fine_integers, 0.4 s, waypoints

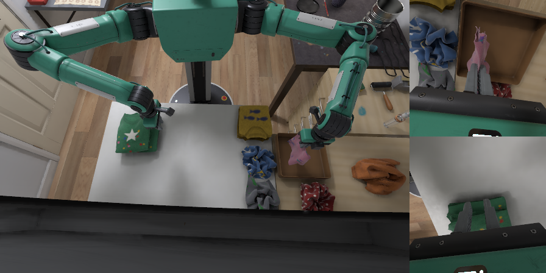R 468 -185 181, 0 10 -100, 99 -10 -1, 22. L 604 422 183, -1 -1 -100, 10 99 -1, 3. Base. Camera 852 -2 970, -37 1 -93, 6 100 -1
46762,-18511,18130,-22772,-20585,-1072,2197,60386,42155,18272,-1600,-31297,143,298,0,0,0

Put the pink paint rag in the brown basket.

46762,-18546,18144,-22764,-20574,-1085,2198,60417,43037,17851,-1569,-31311,86,171,0,6,1
